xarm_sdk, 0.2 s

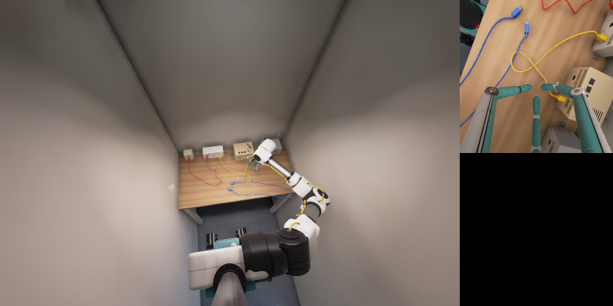R 565 -252 97, 9 18 -98, 99 -12 7, 24, tips 0 -18 199, 16 9 200, -16 9 199. Base. Camera 41 -19 1225, 50 -7 -86, -14 -99 0
arm.set_servo_cartesian([564.6, -251.9, 97.3, 176.0, -10.8, 83.6])
arm.set_gripper_position(115)
arm.move_thumb(0.0, -18.2, 199.3)
arm.move_index(15.9, 9.1, 199.9)
arm.move_middle(-15.9, 9.0, 199.5)
base.move(0.0, 0.0, 0.0)

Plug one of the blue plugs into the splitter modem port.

arm.set_servo_cartesian([559.1, -243.8, 96.6, 179.9, -9.4, 95.5])
arm.set_gripper_position(117)
arm.move_thumb(0.0, -18.4, 199.3)
arm.move_index(16.2, 9.1, 200.0)
arm.move_middle(-16.2, 9.1, 199.6)
base.move(-0.1, 0.0, 0.0)
